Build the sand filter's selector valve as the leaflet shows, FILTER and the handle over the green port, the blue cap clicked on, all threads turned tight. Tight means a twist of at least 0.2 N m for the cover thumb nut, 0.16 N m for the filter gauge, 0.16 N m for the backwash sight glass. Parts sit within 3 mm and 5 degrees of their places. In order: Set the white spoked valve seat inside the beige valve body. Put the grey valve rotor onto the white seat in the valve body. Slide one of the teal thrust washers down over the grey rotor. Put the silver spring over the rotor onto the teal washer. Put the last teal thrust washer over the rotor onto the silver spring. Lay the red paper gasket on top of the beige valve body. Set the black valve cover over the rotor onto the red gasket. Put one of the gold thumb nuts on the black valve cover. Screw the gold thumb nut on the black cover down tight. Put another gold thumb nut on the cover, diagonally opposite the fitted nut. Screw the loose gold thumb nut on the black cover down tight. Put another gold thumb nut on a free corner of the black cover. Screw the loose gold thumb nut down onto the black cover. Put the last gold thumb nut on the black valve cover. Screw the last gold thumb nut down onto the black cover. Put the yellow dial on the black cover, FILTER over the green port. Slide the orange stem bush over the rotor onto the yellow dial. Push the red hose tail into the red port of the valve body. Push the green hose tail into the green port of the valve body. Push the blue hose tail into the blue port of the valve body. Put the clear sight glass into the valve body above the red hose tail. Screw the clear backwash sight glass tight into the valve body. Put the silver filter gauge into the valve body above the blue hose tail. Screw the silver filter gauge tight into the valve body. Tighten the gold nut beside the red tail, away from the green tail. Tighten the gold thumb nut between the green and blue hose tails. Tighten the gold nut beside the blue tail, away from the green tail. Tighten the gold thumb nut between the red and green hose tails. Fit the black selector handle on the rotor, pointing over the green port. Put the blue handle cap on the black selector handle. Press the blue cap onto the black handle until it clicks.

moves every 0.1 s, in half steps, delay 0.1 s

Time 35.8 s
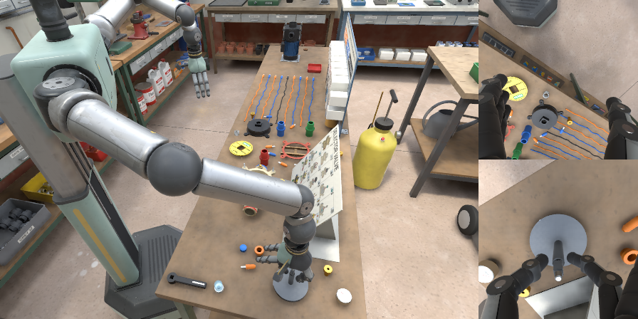C541 R528694347499600500419500558021t500479645i523603629m500518647r477603629e464581344 L446639550500600500471500596126t500576645i523426647m500426647r477426647e385544585

Rt500501500m500497499
Rt500508496i500498502m500483493r500498501
Rt500518491i500495504m500471484r500495504
Rt500523488i500493506m500467480r500494505
